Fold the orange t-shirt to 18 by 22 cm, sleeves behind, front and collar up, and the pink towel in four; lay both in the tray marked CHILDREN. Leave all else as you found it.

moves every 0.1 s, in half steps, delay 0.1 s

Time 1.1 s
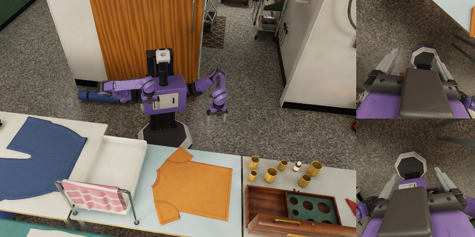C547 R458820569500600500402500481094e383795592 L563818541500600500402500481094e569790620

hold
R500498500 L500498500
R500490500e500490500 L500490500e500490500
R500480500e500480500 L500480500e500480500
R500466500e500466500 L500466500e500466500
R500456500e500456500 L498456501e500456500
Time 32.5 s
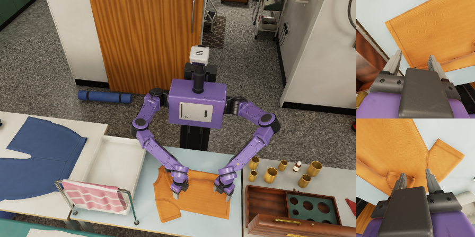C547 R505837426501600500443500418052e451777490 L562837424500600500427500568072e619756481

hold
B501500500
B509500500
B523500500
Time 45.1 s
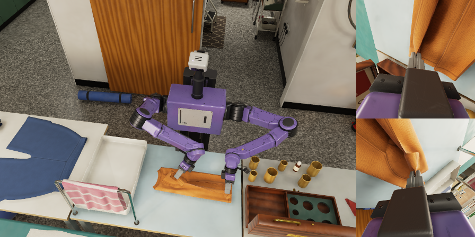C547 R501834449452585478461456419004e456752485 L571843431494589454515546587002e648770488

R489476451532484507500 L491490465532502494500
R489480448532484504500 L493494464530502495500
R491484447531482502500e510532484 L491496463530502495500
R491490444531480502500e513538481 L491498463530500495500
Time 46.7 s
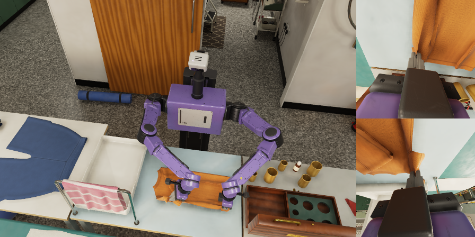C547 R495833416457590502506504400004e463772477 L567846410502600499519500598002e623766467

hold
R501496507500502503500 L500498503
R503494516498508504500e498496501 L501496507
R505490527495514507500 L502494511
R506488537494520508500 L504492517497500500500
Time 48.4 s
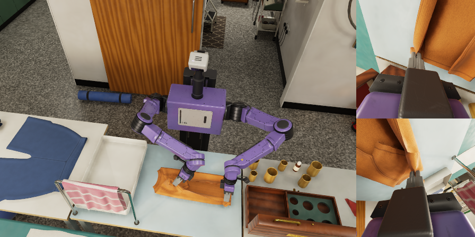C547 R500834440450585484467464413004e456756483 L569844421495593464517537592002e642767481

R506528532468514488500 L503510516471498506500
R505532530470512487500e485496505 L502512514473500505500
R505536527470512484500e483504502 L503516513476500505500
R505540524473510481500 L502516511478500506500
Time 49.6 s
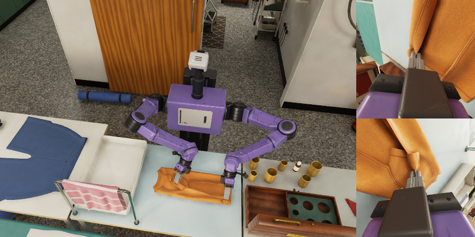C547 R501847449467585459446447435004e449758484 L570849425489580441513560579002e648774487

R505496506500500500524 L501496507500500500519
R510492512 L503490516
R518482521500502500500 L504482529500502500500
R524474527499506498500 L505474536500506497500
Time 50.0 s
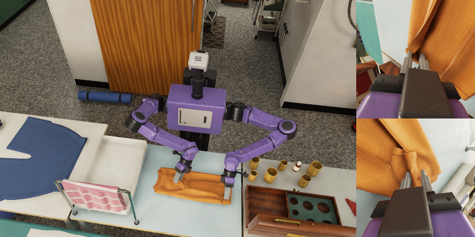C547 R503846451467585459446447435028e450756484 L570848427489580441513560579021e650774488

R522470526499518493500e515478505 L503472534505518493500
R518472521501532489500e512482505 L504472529508530488500
R512476514503540485500 L501476520511538485500
R508480509503544482500 L501480513511542482500
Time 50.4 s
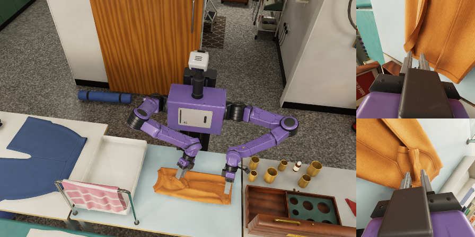C547 R506842455466586463436450442028e452753485 L571844432486582444525557578021e652774493

R505484506503544482500 L498484510511544482500
R504486505503546482500 L497484508511544482500
R503486503503544482500e495490507 L495486507512544484500
R501486502501544483500e491494505 L495486504512544484500
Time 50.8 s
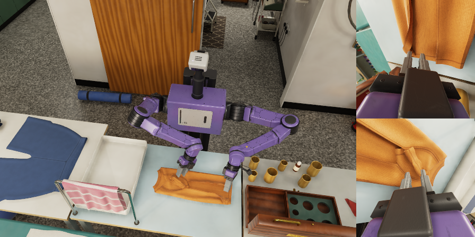C547 R507839456467590473418458460028e453750486 L571841434482587454550548572021e654773495

R501486502501544483500 L497488503512544484500
R500488500501544483500 L496488501511544482500e488486486
R500488500503544482500 L496488501511544482500e490488485
R499488498503544482500 L494488502512544484500
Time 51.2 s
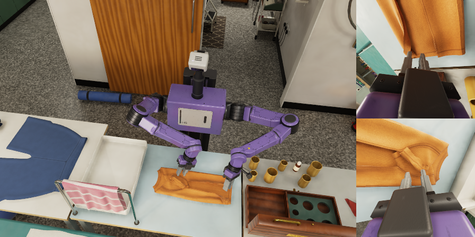C547 R507837456471594483406469486028e451749488 L570839435481592466573536557021e652770494

R499488498503544482500 L493488501512544484500
R497488497501546483500 L494486500512544484500
R497486497501546483500e479496510 L493488498511544482500
R496486495501544483500 L493488498511542482500
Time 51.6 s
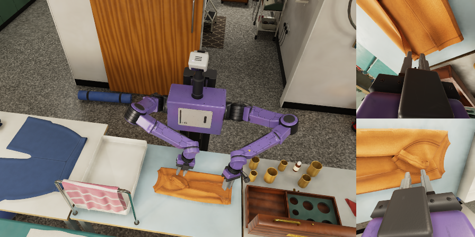C547 R507835456477597490403477508028e449748489 L569837435482596477587526541021e650768491

R495486494501544480500 L490488498511542482500
R493488492501544480500 L489488496512542484500
R493488492501544483500 L489488494512544484500
R491486489501544483500e474500512 L488488492512544484500
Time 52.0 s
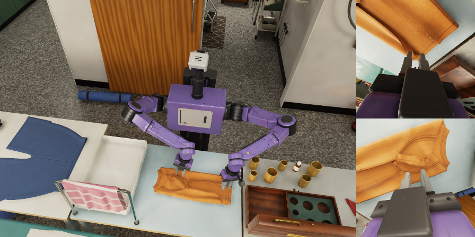C547 R506833454487599496407489536028e444747492 L568835434488599488598513516021e643763485

R490486485501544483500e471502512 L485486489511544482500
R487486482503544482500e466504513 L483486486511542482500
R482486479503538485500e472502514 L477484483510538484500
R479484476501532486500e474502512 L474486480508532488500
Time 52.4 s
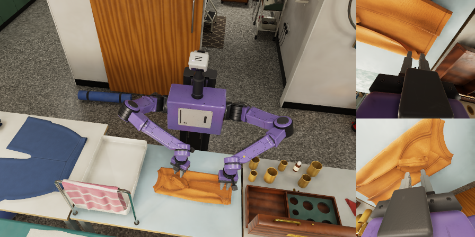C547 R504830452496600500419497558028e439747494 L565832432497600497600503491021e636760478

R482486476501522492500e479504510 L477490480506522492500
R484490479 L481492482
R490496488500506497500 L488496489502506499500
R495498494
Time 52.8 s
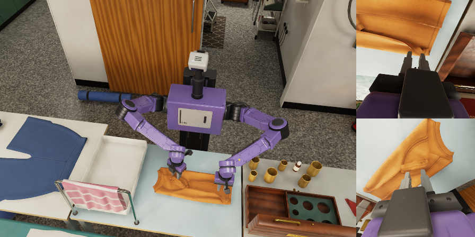C547 R501828448500600500425500566028e437747495 L562831429500600500598500482021e630759475

hold
hold
R497504497498500501522 L497504497
R495510494 L493510492
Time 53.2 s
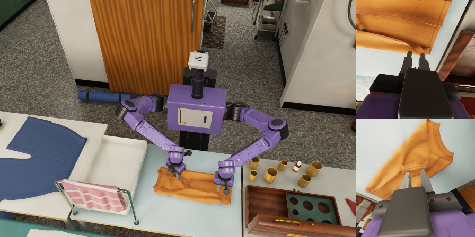C547 R501828448500600500425501567042e436748495 L561831429500600500598500481021e629758474

R494518490 L487516488
R491522487 L481520484
R488528484 L477526480
R486532481 L476530478500498500500
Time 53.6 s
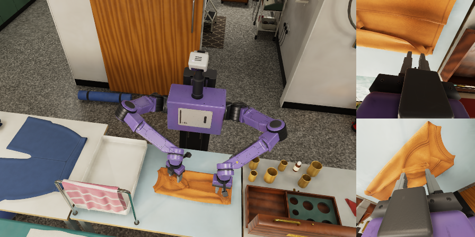C547 R499832446500600499425500567050e436749494 L558834426500600500598500481021e626759472

R484534479501500502500 L475532477
R484536479 L476534478e476520478
R487538482e498526486 L477534480
R490542485e495528485 L483536483
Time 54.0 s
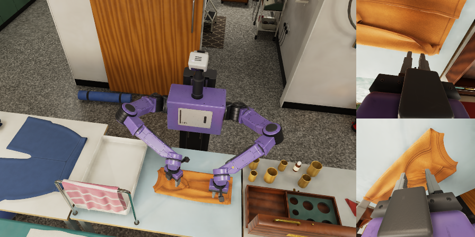C547 R497837443499600500425499567050e437752492 L555839423500600501598500482021e622761469

R494544490 L488538486
R493546492 L493540492
R497546497 L497542497
R501542502 L503538500
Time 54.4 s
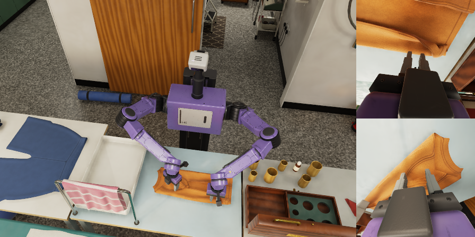C547 R496846441499600500426499567050e437757489 L553846421500600500598500482021e619765466

R509530511 L515526508
R517516520 L526514517
R524506527e504500499 L535506525
R526500530 L539502530
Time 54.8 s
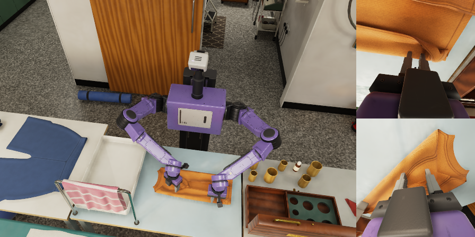C547 R497850443499600500425499567050e438758488 L555850422500600500598500482021e620767466

R526500533 L541500528
R526500530 L538500528
R526500533 L538502528500500500500
R526500530 L539502530
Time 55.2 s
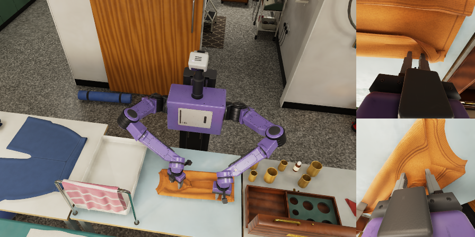C547 R502850448499600500426500567050e439757488 L562850427500600500598500482021e627766470

R523500533 L539502530e542508527
R521500530 L539500530
R520502533e507496499 L538502528
R522502531500498500500e509498498 L538502528
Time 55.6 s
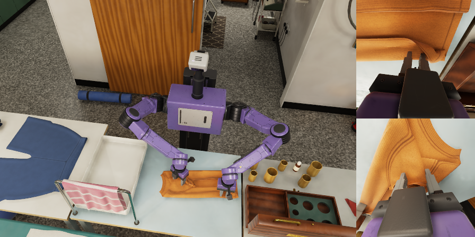C547 R506850453499600500425500567050e441755488 L568850432500600500598500482021e634767474

R529500530 L532502525
R534498526500494500500 L526500520
R537492521500484500500 L516494510
R537486515500470500500 L508486501
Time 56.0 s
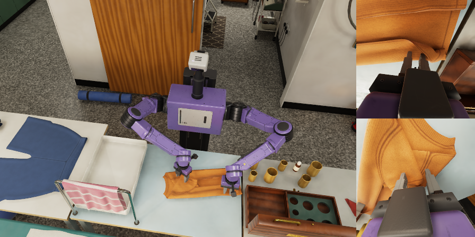C547 R512850458499600500423499564050e445754487 L574850436500600500598500482021e641768480

R535476510502464499500 L500478494
R533470508502462499500e510504494 L498472491
R532466507500466500500e509502495 L496470490
R529464506500470500500 L497468487
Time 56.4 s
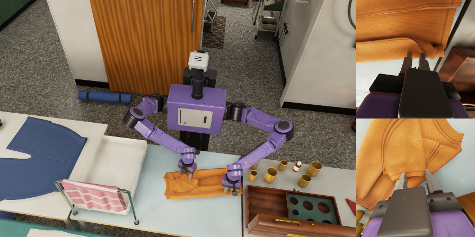C547 R517846460499600500413500548050e447753487 L574847435500600500598500482021e641767480

R529464506500474500500 L495466485
R528462505500474500500 L496464483
R528462505500476500500 L493464482
R527460506500476500500 L493466482
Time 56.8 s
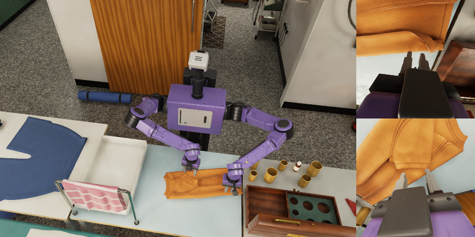C547 R522839461499600500405499532050e449752486 L573840432500600500598500482021e639764480

R524464506500480500500 L491468484
R521468506500482500500 L491472484
R517476504500486500500 L494478487
R513482502500490500500e506502498 L492484491
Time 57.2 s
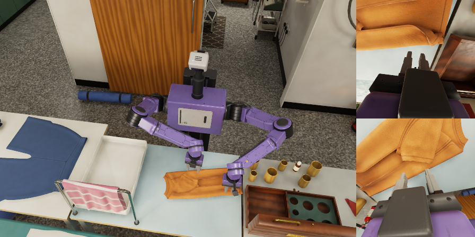C547 R526834462499600499402499522050e451750487 L572836430500600500598500482021e638762479

R507490502500494500500
L497494497
hold
hold
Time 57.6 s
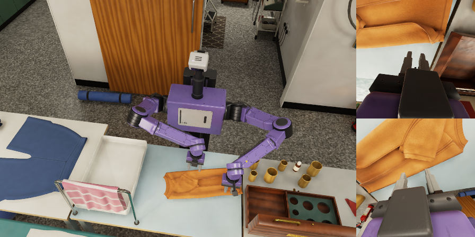C547 R527832462499600499402499519050e451750487 L571834429500600500598500482021e637761479

hold
B500500501
B500500510
B500500524
R503500500 B500500534
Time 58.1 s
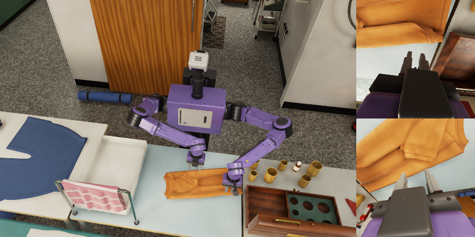C547 R528832462499600499401500517050e452751486 L573834429500600500599500483021e637761479

L504500502 B500500530
hold
R497500500 L497500500
R494500500502500499500
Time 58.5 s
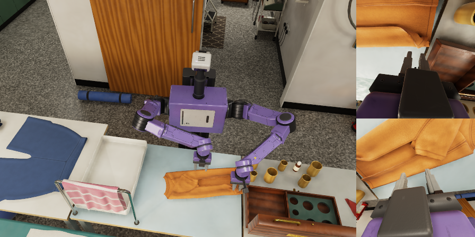C547 R536832462499600499401499510050e458751480 L583834432500600500599500490021e643761488

hold
hold
hold
hold
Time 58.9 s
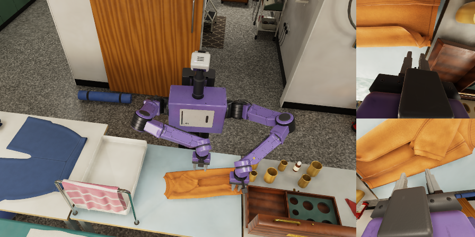C547 R535832462500600500401500511050e457751480 L582834432500600500599500490021e643761487

hold
hold
Re489522491
Re484544482
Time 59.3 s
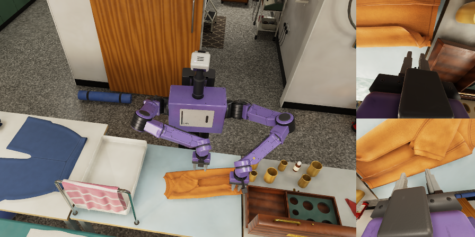C547 R535832462500600500401500511050e457751480 L582834432500600500599500490021e643761487

Re479562476
R500500500500500500494e483564478 L500500500500500500523
R513500502e500546482 L501500502
R531500508500498500500e522526486 L502500506500498500500
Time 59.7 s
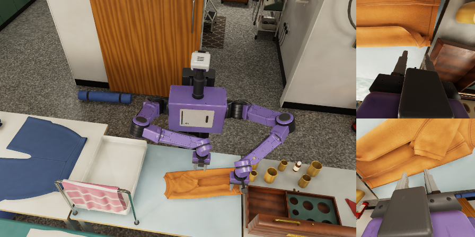C547 R535832462500600500401500510044e454759477 L582834432500600500599500490044e643761487

R554500514500496500500e550508488 L506500510500496500500
R575502519500494500500e567502489 L509502513500494500500
R591504522500492500500e584504490 L510502515500492500500
R602506523500490500500e595508494 L510504515500490500500
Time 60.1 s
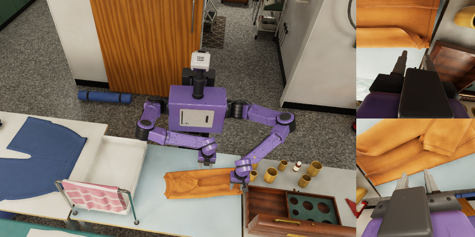C547 R544832464499600500400499508044e461762474 L583834434500600500600500492044e644761488

R608510523499488498500e602512499 L510506515500490500500
R609512525499488498500e603518503 L510510515500488500500
R609518525499488498500e602526507 L507512515500488500500
R608522523499488498500e599540510 L506516513500486500500
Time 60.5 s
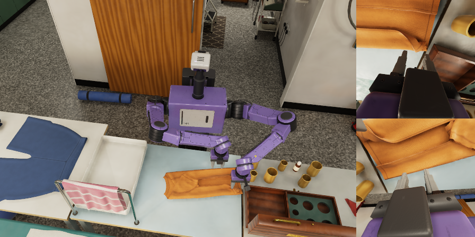C547 R564834468499600500400499501044e482765474 L585836437500600500600500499044e646762491

R598526518500488497500e591542514 L505518509500488500500
R584528514500488497500e578538517 L504520507502488499500
R563526509500488497500e558530515 L504520505502490499500
R545522506499490498500e543524513 L500516503500492500500
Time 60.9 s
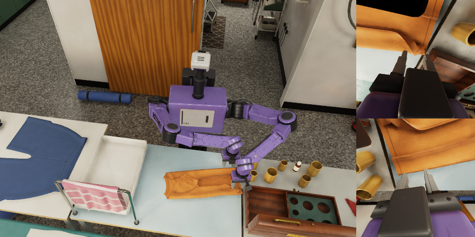C547 R579839471499600501400499494044e497772477 L586839438500600500600500506044e647763491

R525514502
hold
R503502500 L500502500
hold
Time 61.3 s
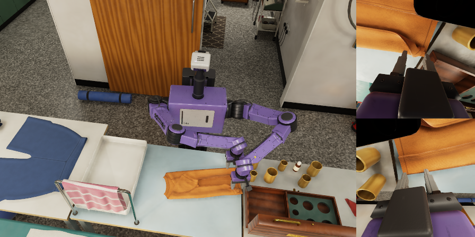C547 R583840471500600500400500491044e500773477 L585840438500600500600500508044e647763491

L500500500
hold
R500502500 L500500500
R500506500 L500506500
R502514499 L500512500
R502520499 L500520500
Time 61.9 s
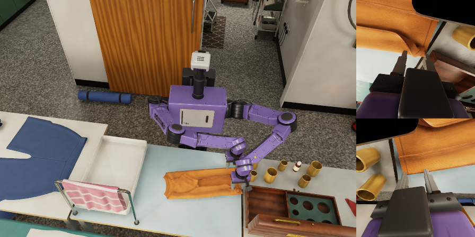C547 R583841471500600500400500491044e500774477 L586841438500600500600500508044e647764491

R503526497 L500524500
R503530497 L500530503
R505532496e506522500 L500532503
R503532497e504528499 L500532503500498500500
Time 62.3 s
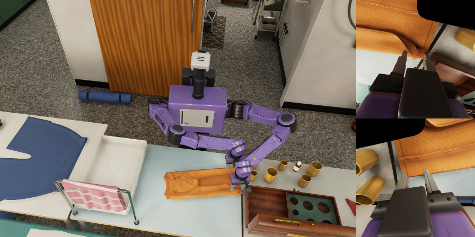C547 R583845471500600500400500491044e501776478 L586845438500600500600500508044e646765490

R503532497e500538497 L500530500
R502528499499500498500e499536496 L500528500
R500524500e497526497 L500524500
R500518500e499516498 L500518500
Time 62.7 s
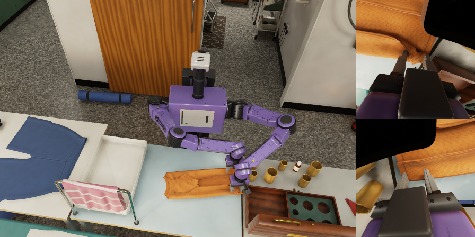C547 R584850470500600500400500491044e501781477 L586850438500600500600500509044e646766489

R500512500 L500512500
R500508500 L500508500
hold
hold
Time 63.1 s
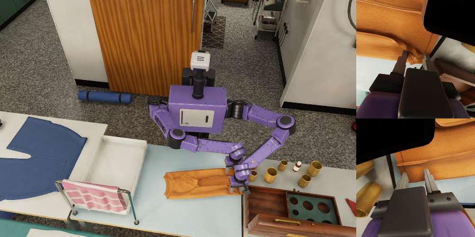C547 R584852470501600500400501491044e501783477 L585852438500600500600500509044e646767488

R500506500501500502493 L501506502503500500493
hold
L500506500500500500493
R500506500500500500493 L500506500500500500500
L500506500500500500493
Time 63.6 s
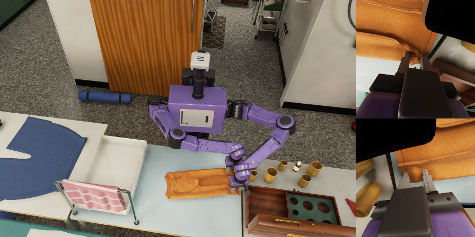C547 R584852470500600500400500491037e501783477 L586852438500600500600500509031e646767488

R499506498500500500493
L502506499500500500493
R499506498500500500493
L502506499500500500493
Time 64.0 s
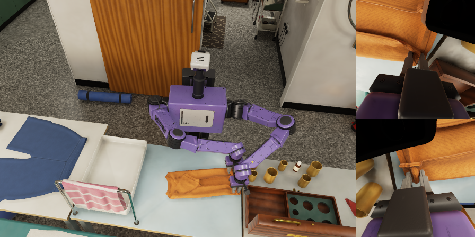C547 R584852470501600500400501491024e501783477 L585852438500600500600500509018e646767488

R500506500500500500493
L500506500500500500496
R502508499501500502496
L500508500500500500497
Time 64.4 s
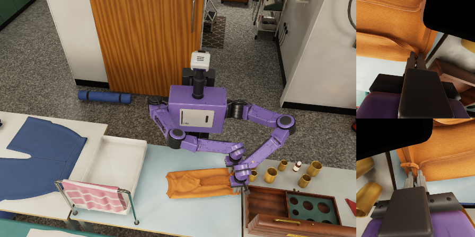C547 R584852470501600500400501492008e501783477 L585852438500600500600500509008e646767488

R499508498501500502497
hold
hold
L502506499503500500497
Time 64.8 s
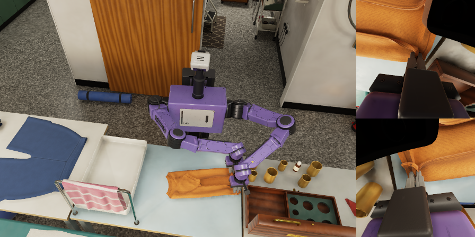C547 R584852470500600500400500492007e501783477 L585852438500600500600500509006e646767488

L502506499502500499504
hold
L500508500500502500500
hold
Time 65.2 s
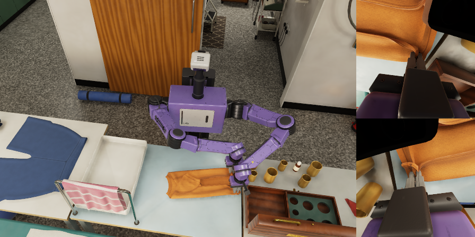C547 R584852470501600500400501492007e501783477 L585852438500600500600500509006e646767488

hold
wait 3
R499498498 L500498500
R496488498 L497488500
R490472498 L493472498
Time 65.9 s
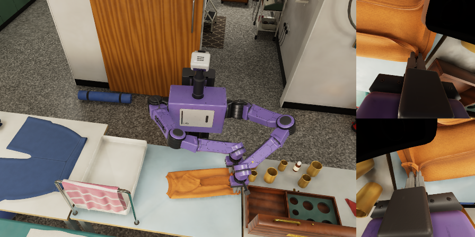C547 R584852470500600500400500492007e501783477 L585852438500600500600500509006e646767488

R486456499e481478493 L486456499
R480442499e475468493 L480442499
R476438500e472466492 L475436498
R472436498500500500497e469464492 L472436498
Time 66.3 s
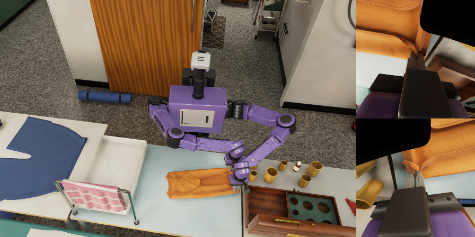C547 R581844470500600500400500492007e497777476 L583844438500600500600500509006e645763489

R468438496e464464492 L468438496
R462438496500500500504e461464492 L463440497
R458442497e459466493 L459442496
R455444497e458466494 L456444496
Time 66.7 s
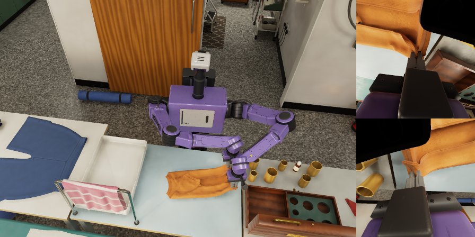C547 R576834469501600500400501492006e491771474 L578834437500600500600500509006e641757488

R454448495e456468496 L454446495
R449450496e454472495 L451450495
R446452496 L448454495
R444458496 L445458495
